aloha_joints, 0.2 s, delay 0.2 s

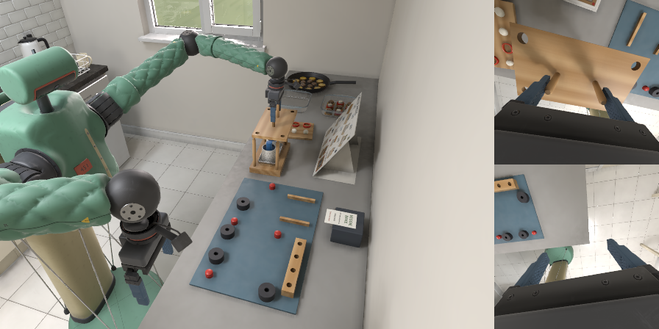R joints -14 124 24 106 123 -86 26, 653 -488 1312, 0 0 -100, 0 -100 0, 110. L joints 125 64 -122 99 -76 88 26, 757 488 1157, 0 0 -100, -8 -100 0, 97. Torso joints 689. Base. Camera 935 -865 1900, -18 78 -60, 98 21 -3
[2.188, 1.112, -2.128, 1.731, -1.321, 1.530, 0.462, 0.88, -0.249, 2.163, 0.411, 1.853, 2.148, -1.505, 0.462, 1.00, 0.689, 0.000, 0.000, 0.000]

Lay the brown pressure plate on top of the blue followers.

[2.185, 1.219, -2.146, 1.752, -1.380, 1.538, 0.396, 0.79, -0.252, 2.163, 0.410, 1.853, 2.147, -1.503, 0.462, 1.00, 0.690, 0.000, 0.000, 0.000]
